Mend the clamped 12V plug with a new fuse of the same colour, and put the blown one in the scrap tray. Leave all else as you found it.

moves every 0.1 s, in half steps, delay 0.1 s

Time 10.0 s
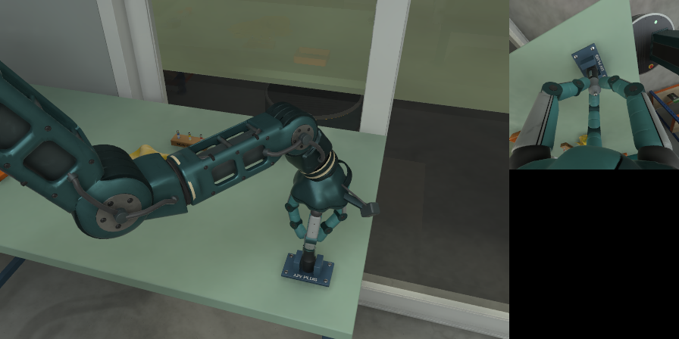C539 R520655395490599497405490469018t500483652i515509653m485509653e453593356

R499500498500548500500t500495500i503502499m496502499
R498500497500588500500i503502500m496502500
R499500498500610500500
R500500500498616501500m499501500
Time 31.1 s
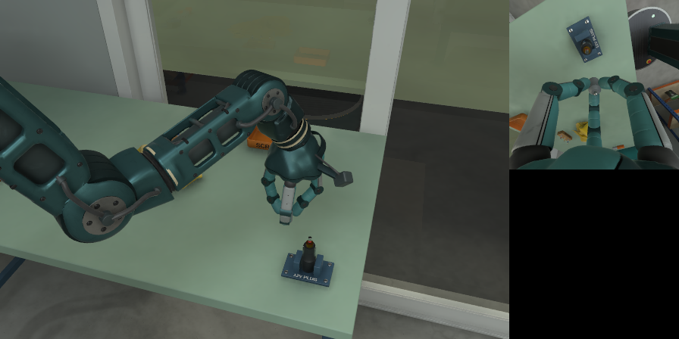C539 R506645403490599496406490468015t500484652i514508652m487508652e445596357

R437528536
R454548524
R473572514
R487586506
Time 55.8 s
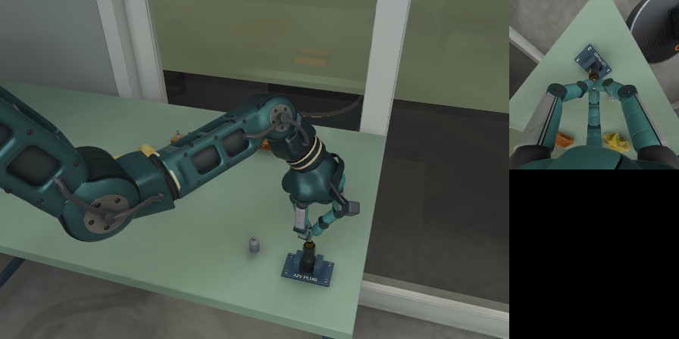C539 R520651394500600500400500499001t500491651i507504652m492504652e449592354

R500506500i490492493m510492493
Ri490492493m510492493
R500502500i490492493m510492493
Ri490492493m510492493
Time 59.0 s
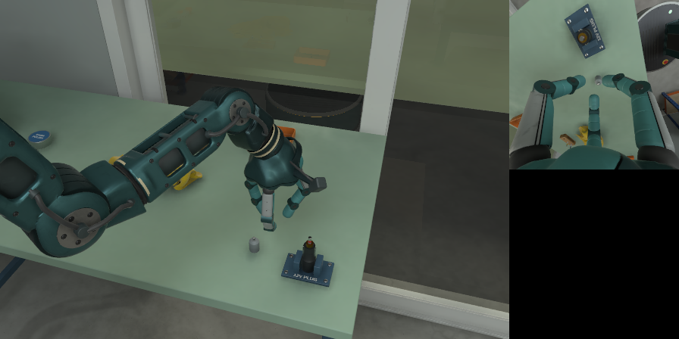C539 R500651405501600500406501466031t500476652i521512653m479512652e437597352

R470546516501484502500
R486540507t500500501
R495528503
R500516500
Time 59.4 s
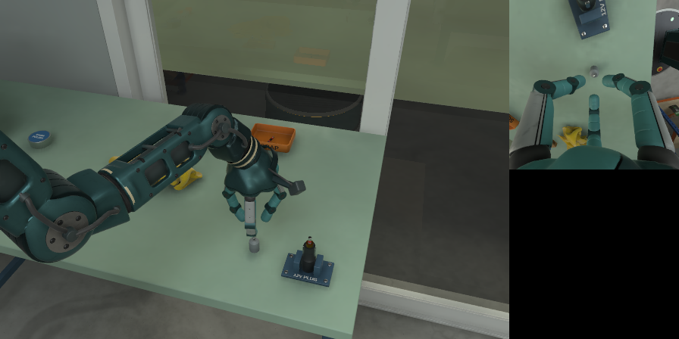C539 R495659409500600500410500457031t500476652i521512653m479512652e435597351

hold
hold
hold
R500504500
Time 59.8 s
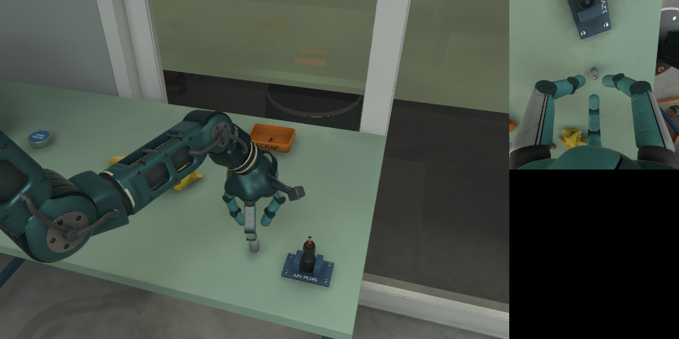C539 R495661409500600500409500457031t500476653i521512653m479512652e436597351

R500510500
R500518500
R500526500
R502532499
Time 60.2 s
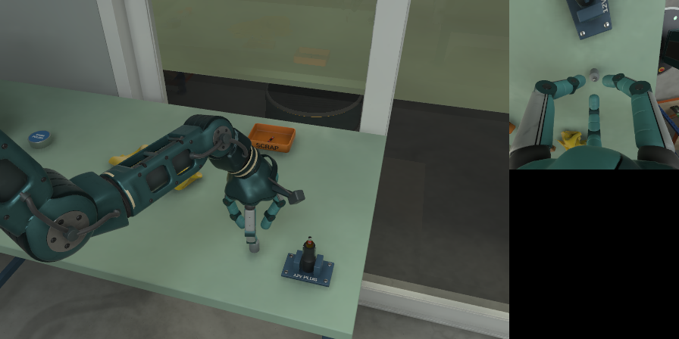C539 R495664409500600500410500457031t500476653i521512653m479512652e436597352

R502536499499500498500
R500534500
R498528501
R500520500
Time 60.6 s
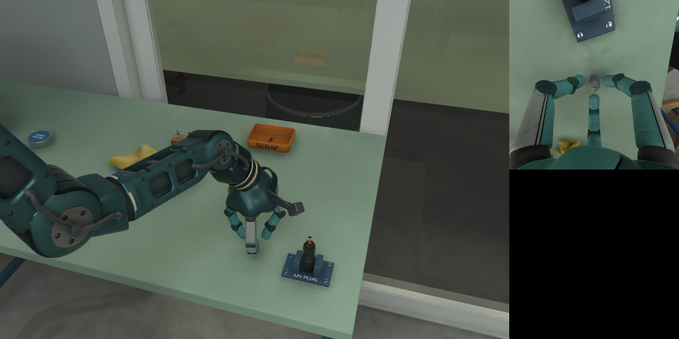C539 R495671409500600500410500457031t500476653i521512653m479512652e437596353

R500512500
R500506500
hold
hold
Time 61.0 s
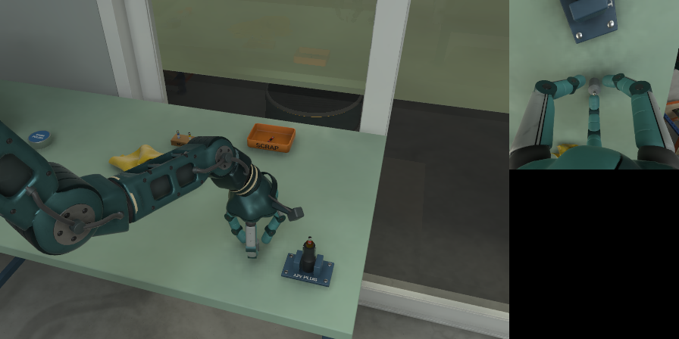C539 R495673409500600500410500457031t500476653i521512653m479512652e437596353

hold
Rt500506500i496497500m504498500
R500500500500498500500
Rt500506500i495497500m504498500
Rt500506500i495497500m504498500
Rt500506500i495497500m504498500
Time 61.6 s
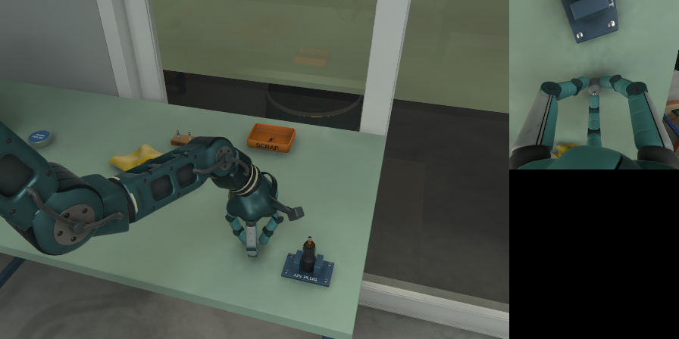C539 R495673409500600500410500457020t500483653i516509653m483510652e437596353

R500498500500498500500t500506500i495497500m504498500
R499494498t500504498i496498498m504498498
R499484498t500508495i490494493m510494494
R500464500t500512492i484491489m516491490
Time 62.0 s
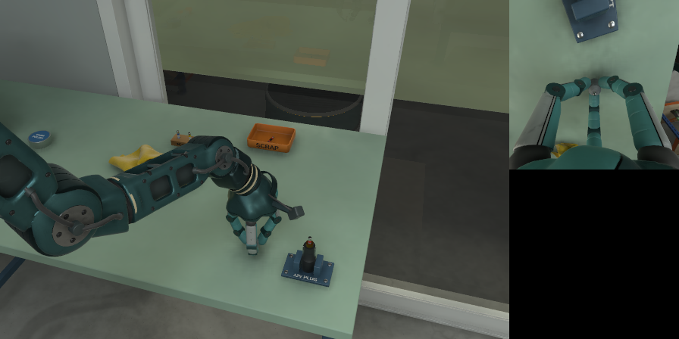C539 R495671408501600500410500456016t500485653i514508653m485509652e437597353

R500444500t500513493i483490490m516491491
R502424499i484491491
R507412495
R519418489501502502500
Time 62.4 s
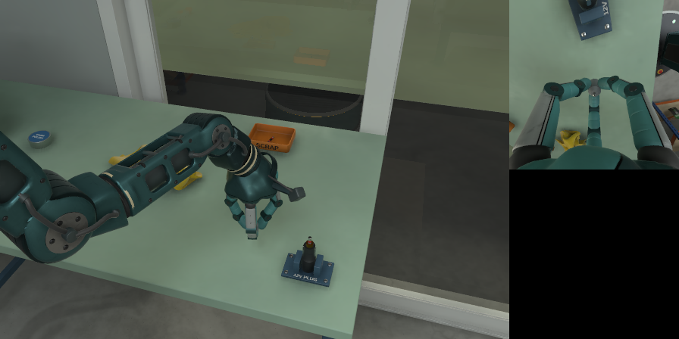C539 R495657408501600500410501456014t500486652i513508652m485508652e435597351

R535434481498504501500
R556456472498508501500
R572476463500510500500
R579494456501510502500
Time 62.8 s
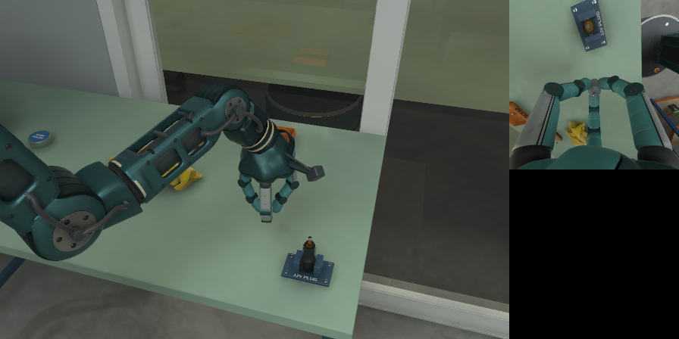C539 R505647403500600500408500460014t500486652i513508652m485508652e441596351

R577502457500508500500
R563508464500508500500
R544510475
R523508487
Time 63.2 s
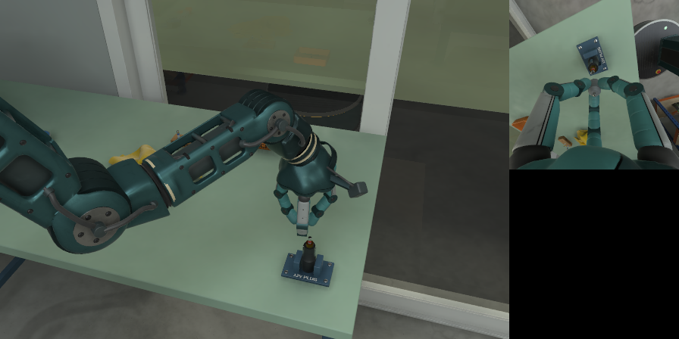C539 R519648395499600500406500465014t500486652i513508652m485508652e448593352

R508508494499502498500
hold
hold
hold
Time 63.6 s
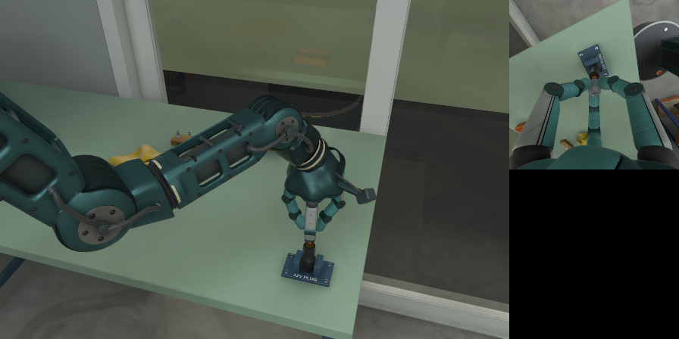C539 R520649394500600500406500466014t500486652i513508652m485508652e449593351

R500508500
R500514500
R500520500
R502522499
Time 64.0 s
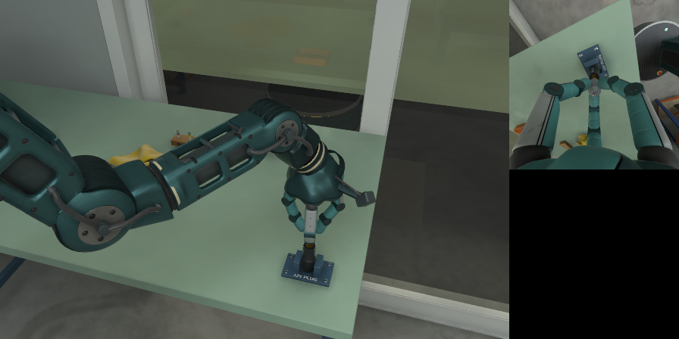C539 R520651394500600500406500466014t500486652i513508652m485508652e449593352

R502518499
R500510500500502500500
R500506500500516500500
R500506500500534500500
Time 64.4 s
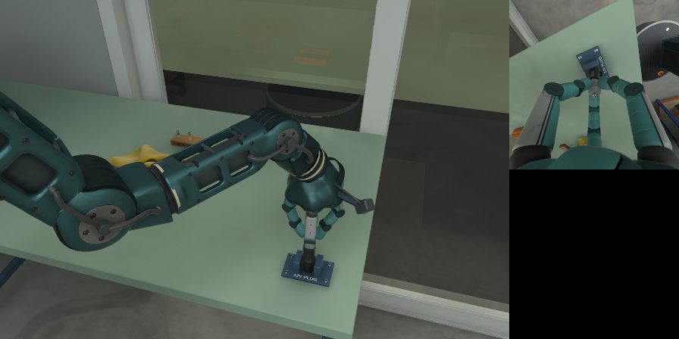C539 R520654394500600500405500470014t500486652i513508652m485508652e449593352

R501504502500550500500
R498504501500560500500
R500502500500568500500
R501502502500570500500
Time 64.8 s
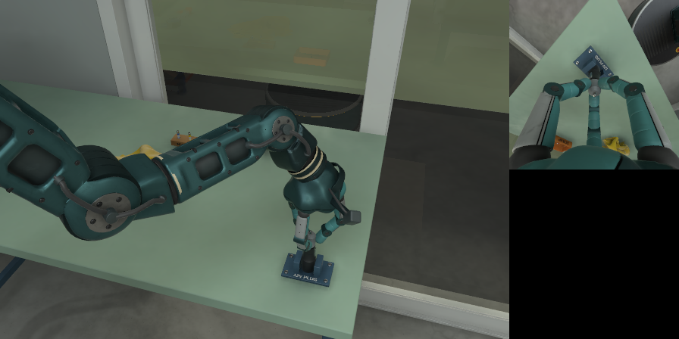C539 R520655394500600500401500510014t500486652i514508652m485508652e451591356

R501502502499548498500
hold
hold
hold
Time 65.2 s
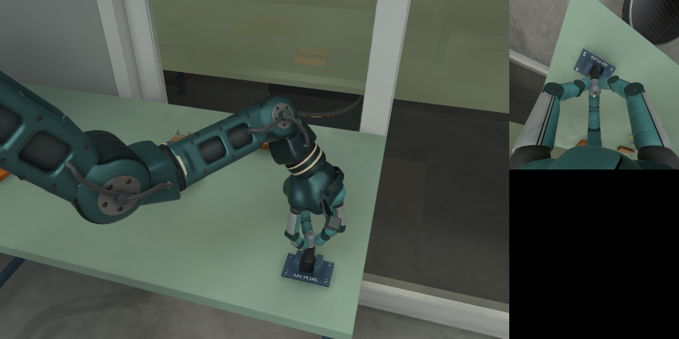C539 R520655394501600500405501531014t500486652i514508652m485508652e452589359

R501502502501540502500
R501502502501582502500
R501502502501602502500
R501502502502604503500
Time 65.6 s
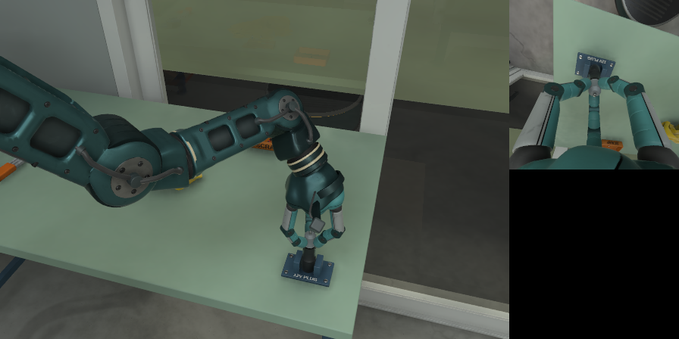C539 R520655394500600501428499570014t500486652i514508652m486508652e458583365

R503502501509606506500
R503502501516606506500
R502502499519606504500
R502502499520604501500
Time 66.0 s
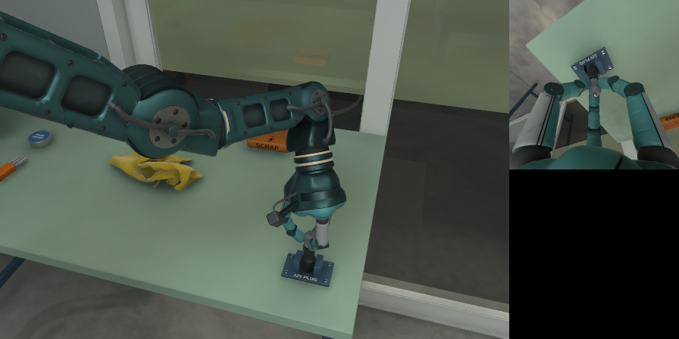C539 R520655394500599510494490599014t500486652i514508652m486508652e469572369

R500502500518606498500
R501502502517606496500
R502502503509606496500i483491490m516492491
R502502503506604498500
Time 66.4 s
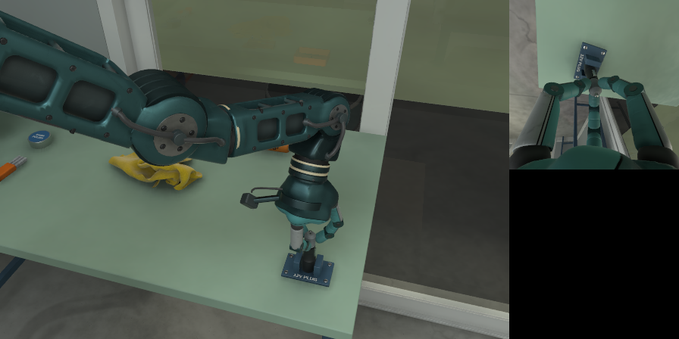C539 R519655394513598515562480576014t500486652i514508652m486508652e471574365

R503502505502604499500
R505502504502606499500
R505502504502606499500
R507502503503606498500
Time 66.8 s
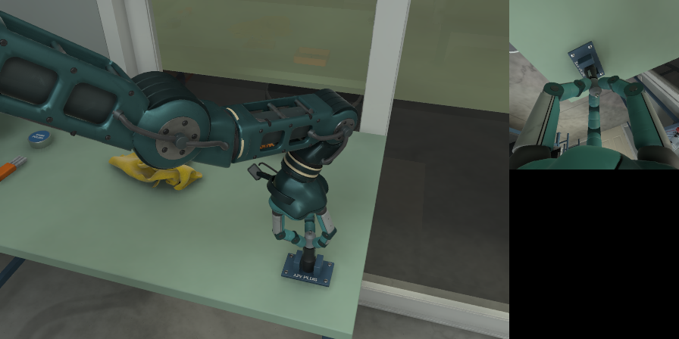C539 R519655394520598502597480514014t500486652i514508652m486508652e471574363

R507502503502604499500t500512495m516492491
R507502503502604499500m516492491
R508502502502606499500i483491490m517492490
R507502500503606498500i483491490m517492490
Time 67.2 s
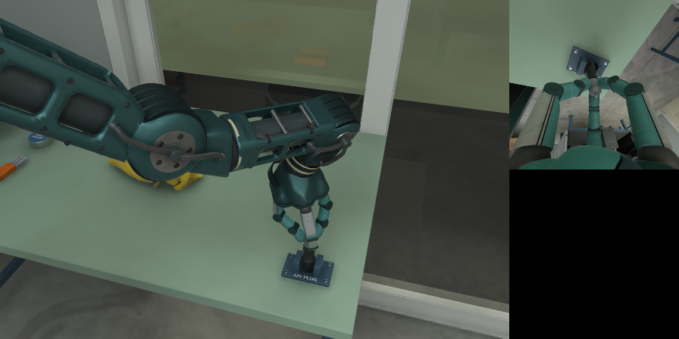C539 R519655395516598487581479445014t500486652i514508652m485508652e469577361

R507502500502606496500i483491490m517492490
R506502498501606497500i483491490m517492490
R506502498501606497500i483491490m517492490
R508502497502606499500i483491490m517492490
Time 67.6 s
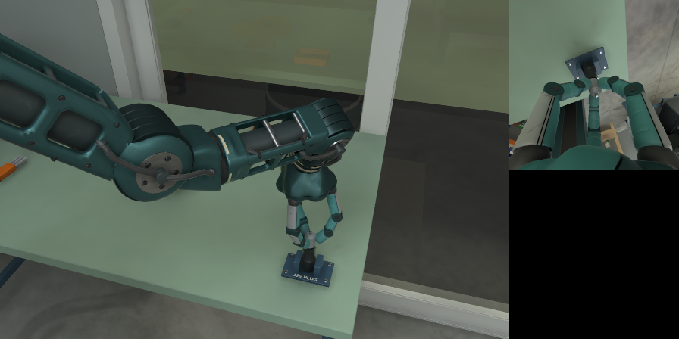C539 R520655395504598479522479405014t500486652i514508652m485508652e465582358

R505500497501606497500i483491490m517492490
R505500497499606498500i483491490m517492490
R504498495499604498500i484492490m517492490
R504496495499598498500i483492490m517492490
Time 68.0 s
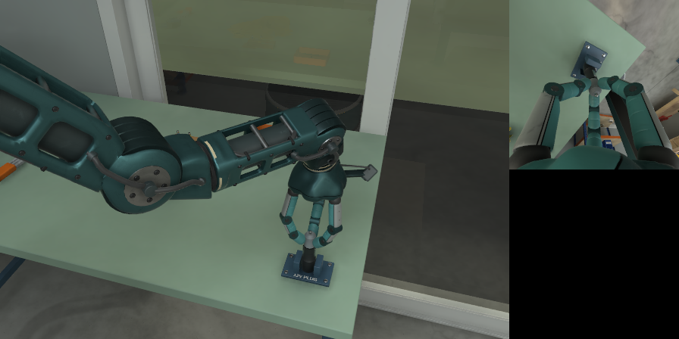C539 R520655395489598482452479415014t500486652i513508652m485508652e462584357

R503496498501562497500i483492490m517492490
R502496499501526497500t500512494i484492490m517492490
Ri483492491m518492490
Ri483492491m518492490
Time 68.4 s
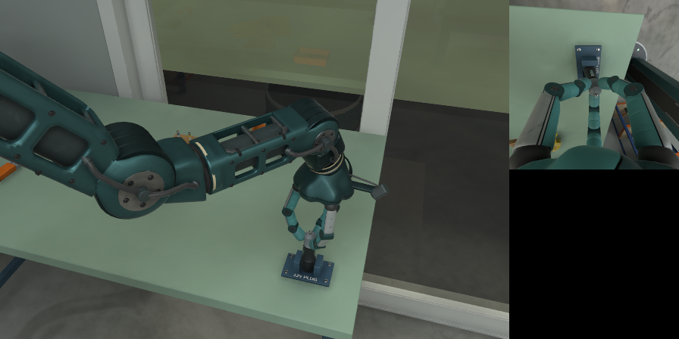C539 R520655395486598486429480432014t500486652i514508652m485509652e460585357

R502496499498498501500t500509496i487494493m513494493
Rt500503499i495498498m505498498
R499498498t500499500i500500499m499500500
R499500498500498500500t500498500i501501500
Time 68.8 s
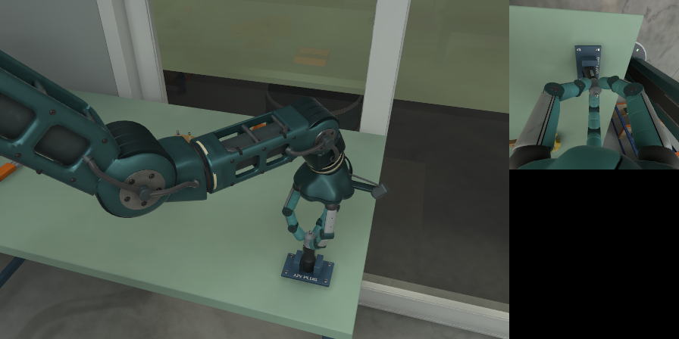C539 R521655395485598486430480432017t500485652i514508653m484509653e461585357

R499502498500490500500i501501499m499501499
R497502499498454501500t500498499i502501499m499501499
R496502501498412501500t500496500i503502500m497502500
R496502501500388500500t500496500m497502500
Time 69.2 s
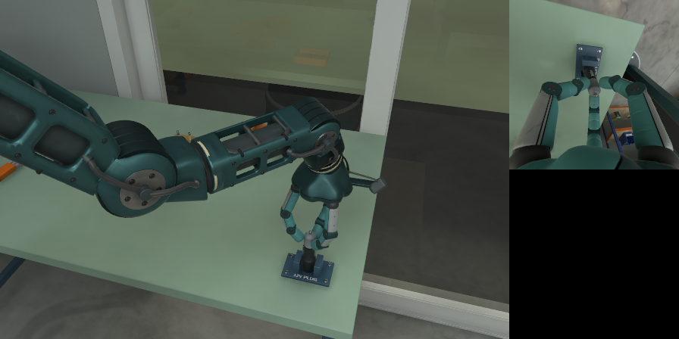C539 R520655394490598481455479413022t500482652i516509652m482510652e462585357

R498500501501384502500t500497500m499501500
R498498501501384502500t500498500m501500500
R498498501500384500500
R499500498500382500500
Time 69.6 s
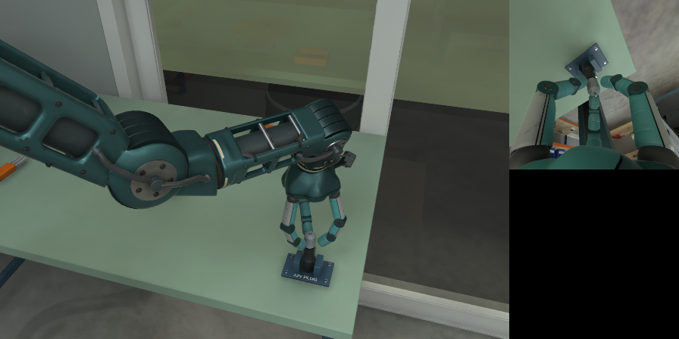C539 R520655394507598480533479408026t500479652i518510652m481511652e466581358

R499500498500382500500
R499500498501384502500
R499500498501384502500
R499498498500384500500
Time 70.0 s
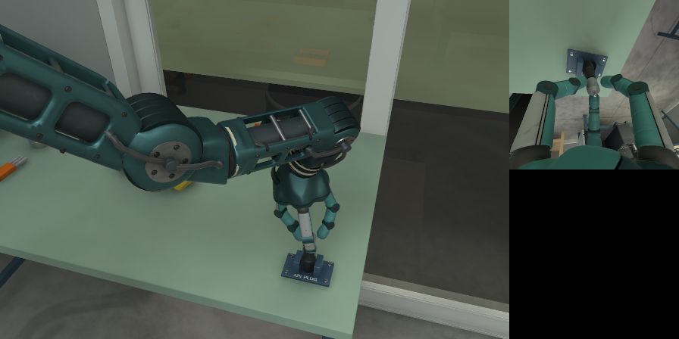C539 R520655394519598492590479463026t500478652i518510652m481511652e470577361

R501498497500384500500
R501500497498384501500
R501500497500384500500
R499500498500384500500
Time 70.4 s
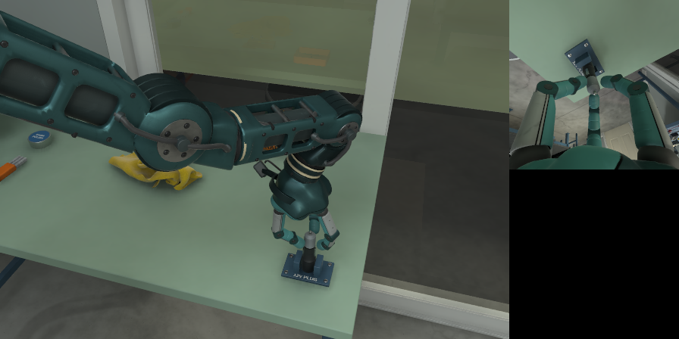C539 R520655394520598507592479532026t500478652i518510652m481511652e472574363

R502500499500384500500
R503498501500384500500
R502500499499384498500
R500500500499384498500
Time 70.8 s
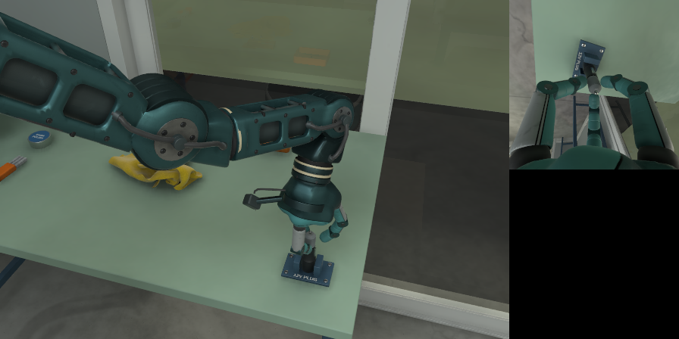C539 R521655394506598520529479593026t500478652i518510652m481511652e469575364

R501500502499384498500
R503500501500384500500
R503500501498392501500
R502500499497430499500
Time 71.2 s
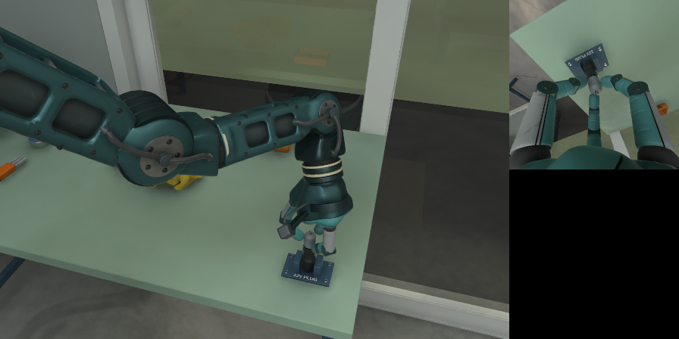C539 R521655394489598518452479585026t500478652i518511653m481511652e465580363

R500500500499472498500
hold
hold
hold
hold
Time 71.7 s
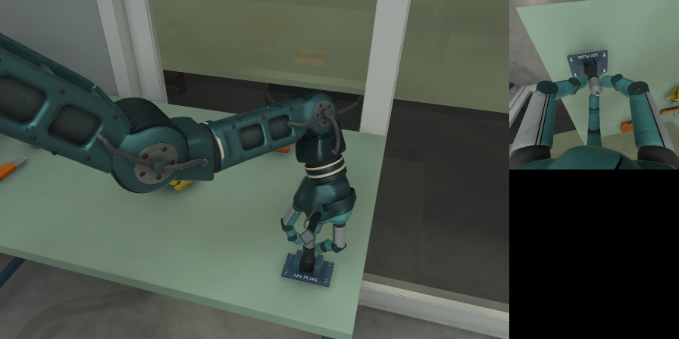C539 R521655394488598516442480579026t500478652i518511653m481511652e464581362

R498500501t500505500i495497500m504498500
R497500502
R497500502500502500500m504498500
Rt500505500i500500499m504498500
Rt500499500m504497500
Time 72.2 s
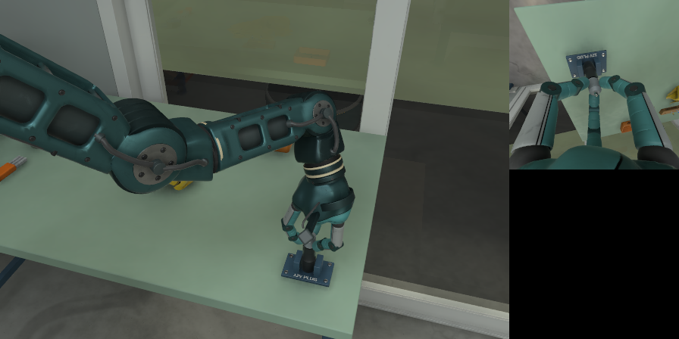C539 R520655394488598516442480579018t500482653i515509653m485509653e464581362

R500500500500510500500t500502499i495497498m503498498
R498500501501548502500t500507496i488493495m508495495
R496500501501588502500t500510495i486492493m511494493
R497500499500610500500i488493494
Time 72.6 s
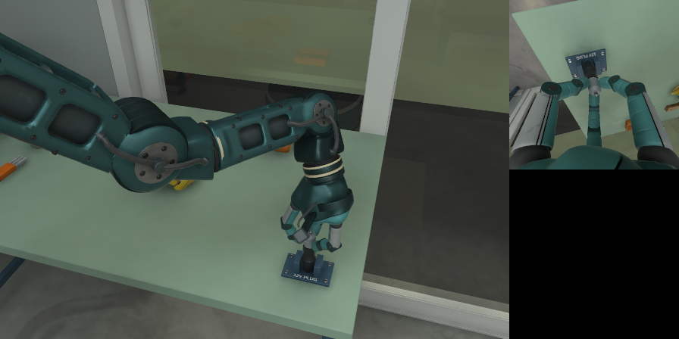C539 R520655394490598518454479586017t500483652i514508652m486508652e464580363

R497500499500616500500t500511495i487492493m512493493
R497498502500618500500t500512495i485491492m513492493
R497498502500618500500t500513494i484490491m515492491
R497498502500616500500
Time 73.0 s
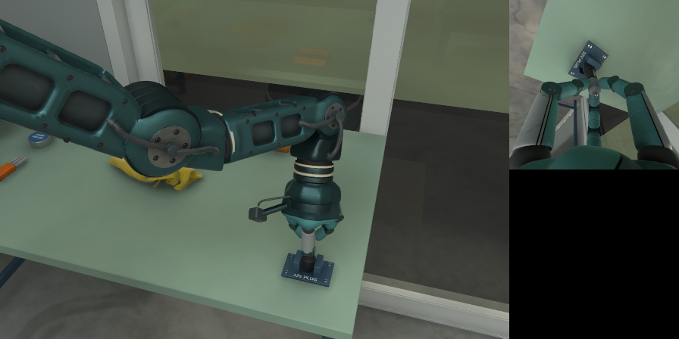C539 R520655394509598519539479589015t500483652i513508652m487508652e469575364

R498498504500616500500
R498500504501616502500
R499500503503616501500
R501500504502616499500
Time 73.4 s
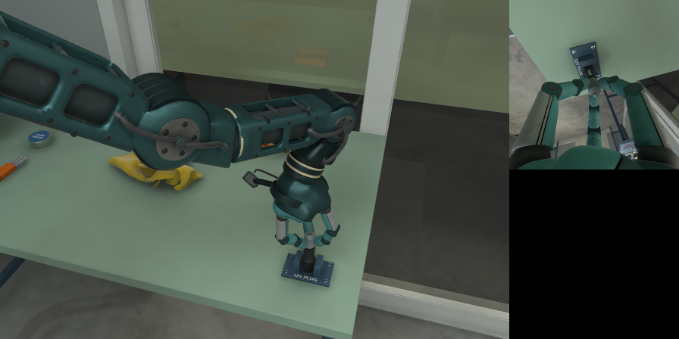C539 R520655394520598506593479532015t500484652i513508652m487508652e471574363

R501500504500616500500
R501500504500616500500
R502500503502618499500
R502500503502618499500
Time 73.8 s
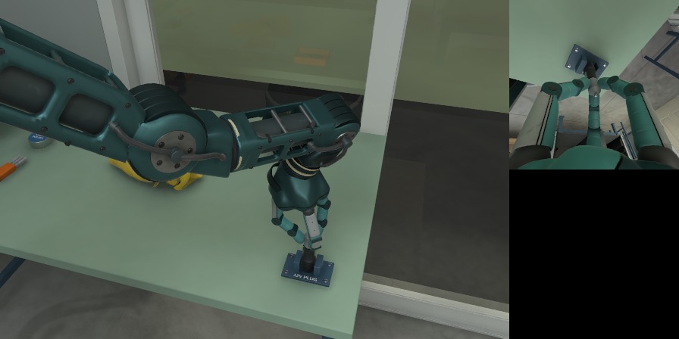C539 R520655395518598489586479453015t500484652i513508652m486508652e469578360

R502498503500616500500
R504500502500616500500
R504500502500616500500
R503500501501616497500
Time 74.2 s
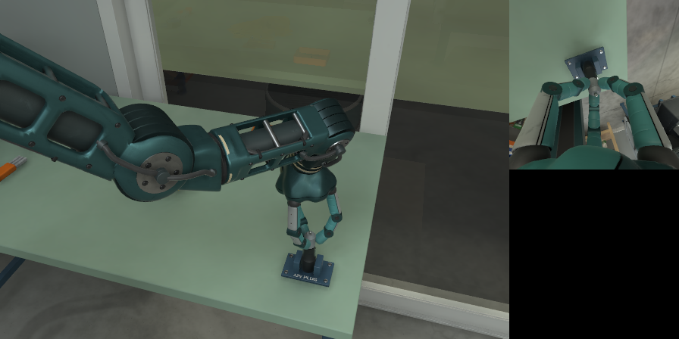C539 R520655395504598479523479405015t500484652i513508652m486508652e465582358

R503500501501616497500
R503500501500616500500
R503500501500608500500
R503500501500570500500
